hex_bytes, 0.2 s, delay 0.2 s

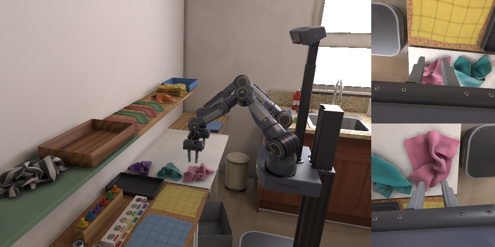R 106 728 1626, 0 100 0, 97 0 -26, 30. L 54 728 1434, 0 100 0, -97 0 26, 30. Base. Camera 1670, 0 33 94, 100 -1 0

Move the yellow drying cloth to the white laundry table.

7F37FD801800800800B9980D803803800800800B96879AE7806
